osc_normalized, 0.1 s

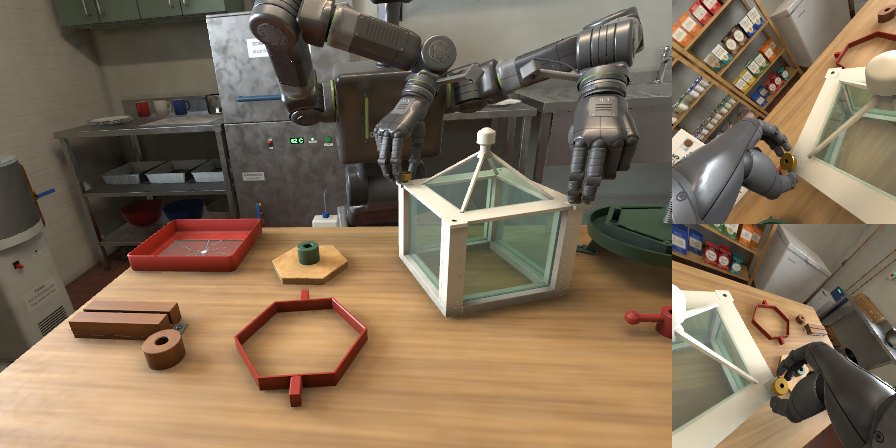R 439 -37 186, 0 0 -100, 62 -78 0, 31, tips 15 24 125, 24 70 126, 6 69 125, -10 40 62, -21 39 56. L 612 194 186, 0 0 -100, -89 46 0, 31, tips 15 -24 124, 24 -70 125, 6 -70 125, -10 -41 62, -22 -39 56. Base. Camera 1163 -196 399, -92 3 -39, 6 100 -7

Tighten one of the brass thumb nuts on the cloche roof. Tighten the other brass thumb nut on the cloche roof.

[0.002, 0.001, 0.000, 0.000, 0.001, 0.291, 0.35, 0.000, 0.000, 0.000, 0.000, 0.000, 0.000, 0.000, 0.000, 0.000, 0.000, 0.000, 0.000, -0.003, 0.000, 0.010, -0.001, -0.002, -0.003, 0.002, 0.000, 0.264, 0.35, 0.000, 0.000, 0.000, 0.000, 0.000, 0.000, 0.000, 0.000, 0.000, 0.000, 0.000, 0.000, -0.003, 0.004, 0.006, 0.000, 0.000, 0.000]
